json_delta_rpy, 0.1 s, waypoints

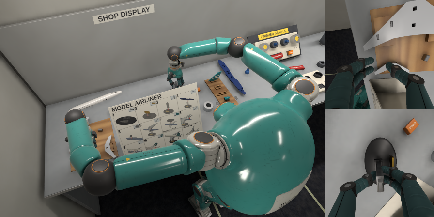R 521 34 81, -4 -3 -100, -90 -43 4, 5, tips 0 -12 144, 12 10 146, -12 10 146. L 358 575 101, -5 2 -100, 94 -33 -6, 25, tips 0 22 145, 12 -21 147, -12 -21 147. Base. Camera -156 474 930, 54 -28 -80, -49 -87 -3

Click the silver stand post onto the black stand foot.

{"right": {"position": {"x": 0.3, "y": 0.1, "z": -2.1}, "rotation": {"roll": 0.4, "pitch": -0.4, "yaw": -0.5}, "grip": 0.00, "thumb": {"thumb_x": 0.0, "thumb_y": 31.0, "thumb_z": -19.9}, "index": {"index_x": 0.0, "index_y": -27.4, "index_z": -14.9}, "middle": {"middle_x": 0.0, "middle_y": -27.0, "middle_z": -14.9}}, "left": {"position": {"x": 0.7, "y": 0.5, "z": 0.4}, "thumb": {"thumb_x": 0.0, "thumb_y": -0.3, "thumb_z": 0.7}, "index": {"index_x": 0.0, "index_y": -0.3, "index_z": 0.3}, "middle": {"middle_x": 0.0, "middle_y": -0.3, "middle_z": 0.3}}, "base": {"forward": -0.1, "left": -0.4, "turn_left": -0.1}}
